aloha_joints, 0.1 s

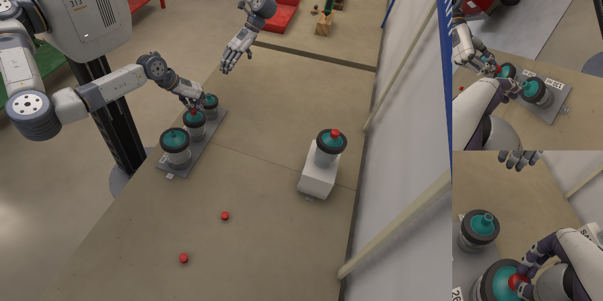R joints 75 24 -90 109 54 -56 34, 465 70 1058, 1 1 -100, 54 84 1, 7, tips 15 36 124, 24 57 124, 7 60 124, -10 40 63, -22 39 57. L joints 79 72 -86 96 123 -78 -85, 449 331 1094, 0 0 -100, 22 98 0, 96, tips 15 20 118, 21 -114 120, 4 -115 121, -12 -115 117, -28 -112 97. Torso joints 849. Base. Camera 1038 -412 1731, -41 47 -78, 76 65 -1
[1.373, 1.262, -1.505, 1.684, 2.147, -1.357, -1.480, 1.00, 0.015, 0.020, 0.118, 0.021, -0.114, 0.120, 0.004, -0.115, 0.121, -0.012, -0.115, 0.117, -0.028, -0.112, 0.097, 1.303, 0.416, -1.574, 1.905, 0.950, -0.983, 0.599, 0.07, 0.015, 0.036, 0.124, 0.024, 0.057, 0.124, 0.007, 0.060, 0.124, -0.010, 0.040, 0.063, -0.022, 0.039, 0.057, 0.849, 0.000, 0.000, 0.000]

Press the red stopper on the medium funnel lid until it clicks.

[1.373, 1.255, -1.505, 1.671, 2.149, -1.362, -1.484, 1.00, 0.015, 0.020, 0.118, 0.020, -0.114, 0.119, 0.004, -0.115, 0.121, -0.012, -0.115, 0.117, -0.028, -0.111, 0.097, 1.281, 0.411, -1.588, 1.884, 0.937, -0.969, 0.592, 0.00, 0.016, 0.041, 0.123, 0.024, 0.057, 0.124, 0.007, 0.057, 0.124, -0.010, 0.041, 0.062, -0.021, 0.039, 0.057, 0.848, 0.000, 0.000, 0.001]
